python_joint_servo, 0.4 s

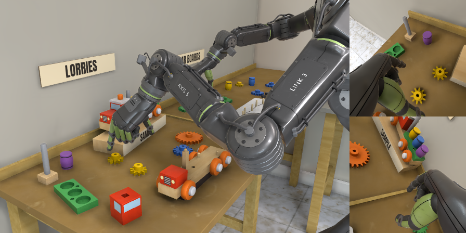R joints 61 64 -75 113 61 -49 21, 467 -222 907, -1 -1 -100, 84 55 -1, 35, tips 15 12 124, 15 81 125, 6 43 74, -10 40 66, -21 39 60. L joints 32 37 -31 106 25 -94 86, 523 250 902, 9 -32 -94, -67 -72 18, 72, tips 15 12 123, 15 -106 124, 7 -43 74, -10 -40 66, -21 -39 59. Torso joints 456. Base. Camera 154 951 1244, 31 -89 -34, -94 -33 1
right.servo_j([1.056, 1.112, -1.313, 1.973, 1.070, -0.859, 0.359])
right.gripper.move(0.035)
right.move_thumb(0.015, 0.012, 0.124)
right.move_index(0.015, 0.081, 0.125)
right.move_middle(0.006, 0.043, 0.074)
right.move_ring(-0.010, 0.040, 0.066)
right.move_little(-0.021, 0.039, 0.060)
left.servo_j([0.565, 0.650, -0.546, 1.853, 0.432, -1.641, 1.500])
left.gripper.move(0.072)
left.move_thumb(0.015, 0.012, 0.123)
left.move_index(0.015, -0.106, 0.124)
left.move_middle(0.007, -0.043, 0.074)
left.move_ring(-0.010, -0.040, 0.066)
left.move_little(-0.021, -0.039, 0.059)
torso.move(0.456)
base.move(0.000, 0.000, 0.000)

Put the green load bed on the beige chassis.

right.servo_j([1.009, 1.236, -1.277, 1.991, 1.005, -0.849, 0.518])
right.gripper.move(0.026)
right.move_thumb(0.015, 0.017, 0.124)
right.move_index(0.015, 0.076, 0.125)
right.move_middle(0.006, 0.043, 0.073)
right.move_ring(-0.010, 0.040, 0.065)
right.move_little(-0.021, 0.039, 0.059)
left.servo_j([0.617, 0.658, -0.557, 1.756, 0.406, -1.647, 1.457])
left.gripper.move(0.047)
left.move_thumb(0.015, -0.006, 0.125)
left.move_index(0.015, -0.091, 0.126)
left.move_middle(0.007, -0.043, 0.073)
